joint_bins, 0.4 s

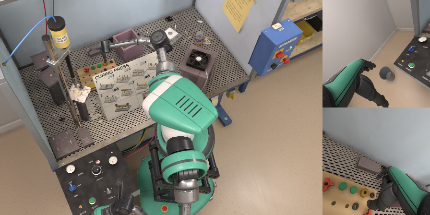R joints 83 99 -96 86 54 -64 90, 341 -721 95, 0 0 -100, 5 -100 0, 46, tips 15 5 124, 15 89 125, 6 44 74, -10 40 66, -21 39 60. L joints 12 55 18 137 56 -99 29, 410 314 254, 0 0 -100, -100 0 0, 96, tips 15 12 123, 21 -106 124, 4 -106 125, -13 -107 122, -28 -104 102. Torso joints 244. Base. Camera 279 691 1758, -12 -50 -86, -99 17 4

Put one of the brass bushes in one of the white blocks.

119 107 121 113 130 115 173 60 129 140 127 129 116 127 129 128 126 128 128 126 128 129 126 128 128 128 128 128 128 128 255 128 128 128 128 128 128 128 128 128 128 128 128 128 128 128 128 128 128 128
